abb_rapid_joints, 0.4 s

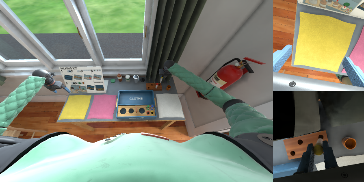R joints 35 44 -52 102 43 -81 44, 768 -268 178, 26 0 -97, 1 -100 0, 19. L joints -11 60 5 104 60 -90 10, 563 665 212, 0 0 -100, 0 -100 0, 110. Torso joints 887. Base. Head 0 57. Camera 131 3 902, 54 0 -84, 0 -100 0
T_ROB_R: MoveAbsJ [35.4,43.9,-51.6,101.8,43.0,-81.1,44.0], vmax, fine, tool0;
T_ROB_R: g_MoveTo 19.2;
T_ROB_L: MoveAbsJ [-10.5,60.4,4.9,103.8,60.1,-90.3,9.6], vmax, fine, tool0;
T_ROB_L: g_MoveTo 110.0;
Set_torso [886.7];
Set_base [0.0,0.0,0.0];
Set_head [-0.1,57.2];

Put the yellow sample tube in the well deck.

T_ROB_R: MoveAbsJ [33.6,46.4,-50.8,111.5,42.9,-85.6,49.2], vmax, fine, tool0;
T_ROB_R: g_MoveTo 13.3;
T_ROB_L: MoveAbsJ [-10.6,60.4,5.0,103.9,60.1,-90.4,9.6], vmax, fine, tool0;
Set_base [0.0,-0.1,0.0];
Set_head [0.0,57.2];
